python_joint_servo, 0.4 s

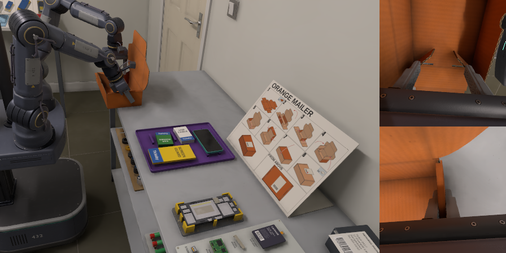R joints -51 15 -31 114 -34 35 39, 467 -114 819, 50 3 -87, 6 -100 0, 9. L joints -10 24 25 90 -27 81 -46, 428 83 863, 0 0 -100, -100 -6 0, 78. Torso joints 284. Base. Camera 229 -1300 1479, 35 76 -54, 93 -34 12
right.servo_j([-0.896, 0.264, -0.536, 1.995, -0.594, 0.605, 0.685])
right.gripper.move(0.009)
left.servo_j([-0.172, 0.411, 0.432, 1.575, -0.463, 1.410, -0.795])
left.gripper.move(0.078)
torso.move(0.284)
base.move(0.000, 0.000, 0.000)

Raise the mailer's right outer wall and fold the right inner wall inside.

right.servo_j([-0.898, 0.264, -0.536, 1.994, -0.595, 0.608, 0.688])
right.gripper.move(0.000)
left.servo_j([-0.100, 0.301, 0.417, 1.559, -0.341, 1.442, -0.767])
left.gripper.move(0.060)
